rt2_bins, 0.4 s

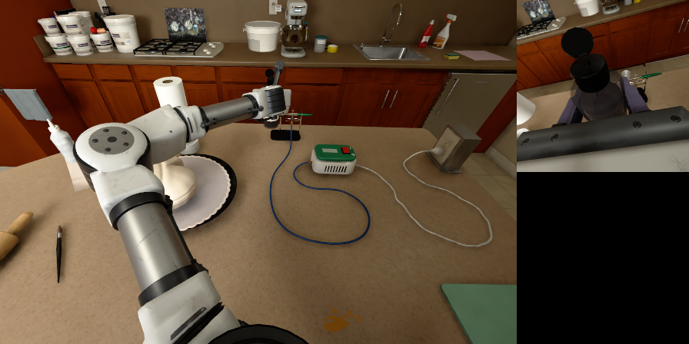R 992 -46 1162, 94 -6 -34, -6 -100 1, 53. Base. Head 0 42. Camera 254 -1 1477, 74 0 -67, 0 -100 0

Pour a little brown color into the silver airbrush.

0 128 128 128 128 128 128 138 126 80 130 128 128
